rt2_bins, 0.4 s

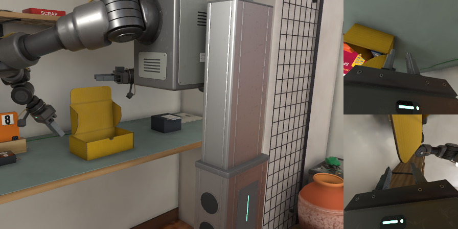R 559 46 292, 39 92 -2, -92 39 -3, 52. L 559 231 80, -8 -57 -82, 99 2 -11, 30. Base. Camera -597 725 415, 70 -68 -21, -69 -72 2

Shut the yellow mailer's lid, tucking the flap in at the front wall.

0 132 134 119 130 128 126 133 128 128 128 128 128 128 186 128 128 128
